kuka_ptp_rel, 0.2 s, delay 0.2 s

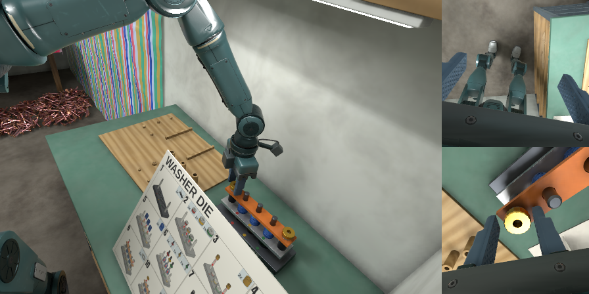R joints -9 113 -92 82 21 34 165, 15 -694 115, 0 0 -100, -100 6 0, 40. L joints 116 8 -92 75 114 -98 68, 457 -15 438, 0 0 -100, 0 -100 0, 110. Torso joints 486. Base. Camera -429 -430 637, 72 -33 -62, -33 -94 12

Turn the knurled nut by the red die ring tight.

R: PTP_REL {A1 -1.02, A2 5.14, A3 0.35, A4 4.53, A5 1.15, A6 0.76, A7 -4.46}
L: PTP_REL {A1 0.09, A2 0.01, A3 0.05, A4 0.01, A5 0.06, A6 -0.07, A7 0.04}
